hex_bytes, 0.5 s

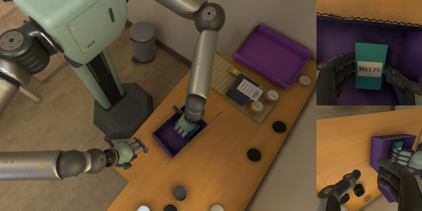R -82 793 103, 49 84 23, 57 -50 65, 34, tips 0 -26 145, 23 25 147, 0 25 146, -23 25 147. L 142 915 243, 0 100 0, 73 0 69, 50, tips 0 35 145, 23 -33 147, 0 -33 147, -23 -33 146. Base. Camera 957, 0 93 36, 100 0 0

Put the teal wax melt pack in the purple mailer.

8068027FC800800800BAF80080080080080080080080080080080080080A8088E6800800800B7D800800800800800800800800800800800800800800800
